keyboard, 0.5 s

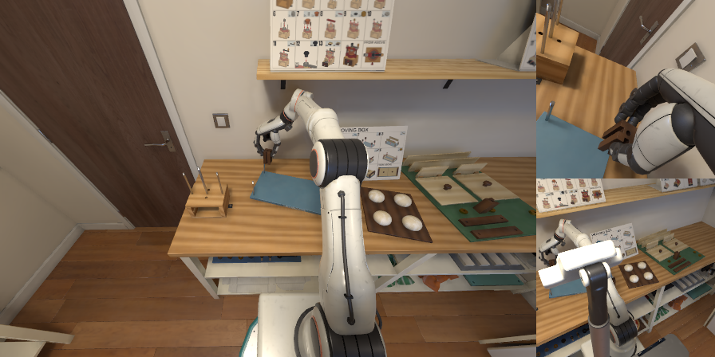R -4 528 734, -1 100 0, -93 -1 36, 30, tips 22 40 176, 34 90 178, 9 91 178, -14 60 79, -31 60 72. Base. Head 0 44. Camera 1615, 0 70 72, 100 0 0

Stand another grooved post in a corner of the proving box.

> a28 f9 w47 q2 x15
